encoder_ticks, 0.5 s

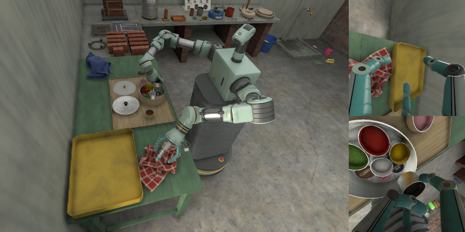R joints 96 35 -105 90 -121 129 -23, 456 -251 128, -38 -23 -90, -78 -45 44, 56, tips 0 29 102, 34 19 147, -35 19 147. L joints -38 134 24 113 76 -62 -48, 584 420 256, 64 34 -69, 48 53 70, 80, tips 0 48 147, 42 -24 147, -42 -24 147. Torso joints 302. Base. Camera 717 820 1038, -25 -60 -76, -95 28 9
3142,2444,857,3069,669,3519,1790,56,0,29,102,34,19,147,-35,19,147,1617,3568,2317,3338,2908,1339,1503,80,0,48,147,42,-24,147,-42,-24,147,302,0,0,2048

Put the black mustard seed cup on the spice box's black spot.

3126,2435,874,3069,660,3525,1805,41,0,28,102,29,18,146,-29,18,146,1615,3567,2317,3338,2906,1339,1505,81,0,49,147,42,-24,147,-42,-24,147,304,0,0,2048
